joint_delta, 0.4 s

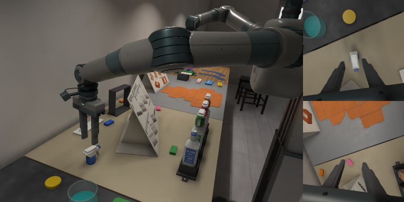R joints 121 52 -120 124 -86 77 7, 529 -292 325, 14 -7 -99, -87 48 -15, 51. L joints 89 47 -113 68 -81 68 -85, 692 459 118, -1 0 -100, 97 -25 -1, 51. Torso joints 848. Base. Camera 249 1035 563, 31 -88 -36, -93 -36 9

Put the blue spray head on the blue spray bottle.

L453477503464497465497500 B500500500
